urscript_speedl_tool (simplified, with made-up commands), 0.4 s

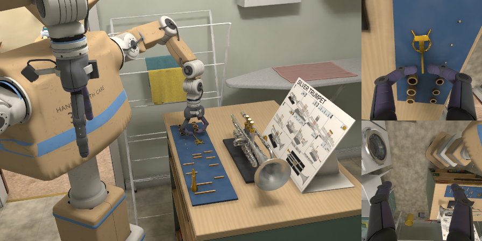R -199 304 597, 0 100 0, -17 0 99, 126, tips 0 -74 146, 0 74 147. L 22 760 1388, 0 100 0, -95 0 -33, 19, tips 0 19 130, 0 -17 131. Base. Camera 784, -3 44 90, 100 6 0

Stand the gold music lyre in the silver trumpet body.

right: speedl(in_tool([0.000, 0.000, 0.000, 0.00, 0.00, 0.00]), a=5)
right: rq_move(0)
right: set_thumb([0.000, 0.000, 0.000])
right: set_index([0.000, 0.000, 0.000])
left: speedl(in_tool([0.090, 0.000, -0.074, 0.00, 0.00, 0.00]), a=5)
left: rq_move(173)
left: set_thumb([0.000, 0.010, 0.000])
left: set_index([0.000, -0.010, -0.001])
set_base([0.000, 0.000, 0.000])
